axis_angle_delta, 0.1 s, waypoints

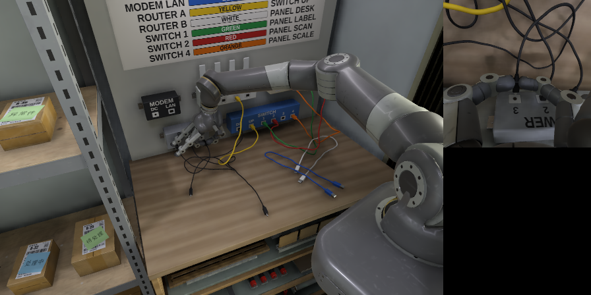R 798 5 70, 20 5 -98, 16 98 9, 5, tips 0 -16 157, 30 126 155, 0 12 159, -30 124 158. Base. Camera 2 438 711, 68 -44 -59, -56 -82 -4

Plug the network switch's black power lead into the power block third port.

position: 1.0 -0.3 0.0; rotation: 0.13 0.24 -0.96 0.2; gripper: 0.0; thumb: 0.0 1.9 -1.2; index: 0.0 0.0 0.0; middle: 0.0 -2.9 -2.2; ring: 0.0 0.3 -0.2
base: 0.0 0.0 0.0
